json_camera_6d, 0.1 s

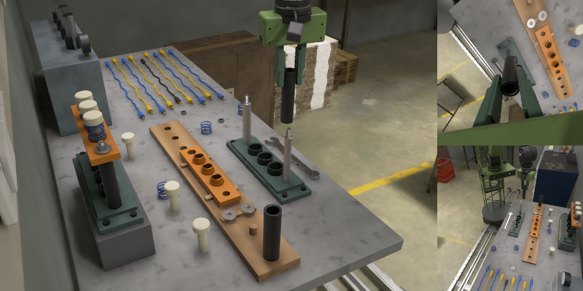R 135 -117 798, 4 85 53, -99 12 -12, 25. Base. Camera 600, -4 -85 -53
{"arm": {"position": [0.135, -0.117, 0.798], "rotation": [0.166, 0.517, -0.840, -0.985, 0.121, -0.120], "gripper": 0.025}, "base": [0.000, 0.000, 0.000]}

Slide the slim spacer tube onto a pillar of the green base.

{"arm": {"position": [0.144, -0.119, 0.815], "rotation": [0.172, 0.521, -0.836, -0.984, 0.130, -0.122], "gripper": 0.016}, "base": [0.000, 0.000, 0.000]}
